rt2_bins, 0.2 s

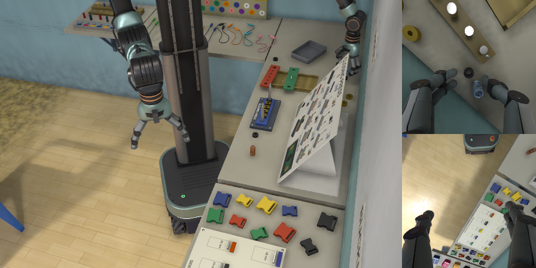R 619 -170 322, 0 0 -100, 0 100 0, 126, tips 0 -75 146, 12 74 147, -12 74 147. L 103 680 47, 0 -1 -100, -96 -28 0, 43, tips 0 31 146, 12 -29 147, -12 -29 147. Base. Camera 1466 -161 1102, -73 9 -68, 19 98 -8

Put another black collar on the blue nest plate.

0 128 128 128 128 128 128 0 128 128 128 128 128 128 128 128 128 128 129 126 128 128 126 167 128 128 128 128 128 128 128 128 128 128 128 128
